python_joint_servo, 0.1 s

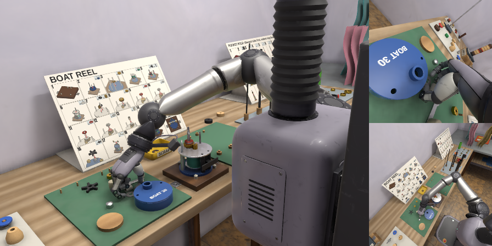R joints 108 32 63 106 -58 -37 -33, 430 58 0, 0 0 -100, 3 100 0, 14, tips 14 21 90, 14 58 92, 6 37 62, -9 33 55. Torso joints 597. Base. Camera -158 409 429, 69 -64 -35, -69 -72 -5
arm.servo_j([1.894, 0.554, 1.102, 1.847, -1.018, -0.641, -0.574])
arm.gripper.move(0.014)
arm.move_thumb(0.014, 0.021, 0.090)
arm.move_index(0.014, 0.058, 0.092)
arm.move_middle(0.006, 0.037, 0.062)
arm.move_ring(-0.009, 0.033, 0.055)
torso.move(0.597)
base.move(0.000, 0.000, 0.000)

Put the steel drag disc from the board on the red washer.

arm.servo_j([1.890, 0.555, 1.100, 1.846, -1.020, -0.638, -0.577])
arm.move_ring(-0.009, 0.034, 0.055)
